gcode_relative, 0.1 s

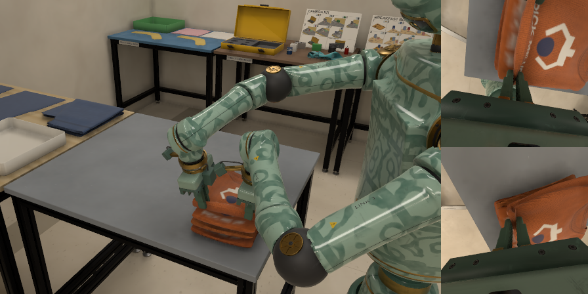R 528 -36 93, -16 -18 -97, -25 -94 22, 10. L 407 -9 91, 5 -19 -98, -25 -95 17, 7. Base. Camera 400 801 686, 9 -89 -45, -99 -12 3

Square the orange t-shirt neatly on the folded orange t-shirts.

T1 G91 G1 X0.2 Y1.9 Z-0.3 A0.0 B0.0 C0.0 S9.1
T2 G91 G1 X0.3 Y1.8 Z-0.1 A0.0 B0.0 C0.0 S6.5
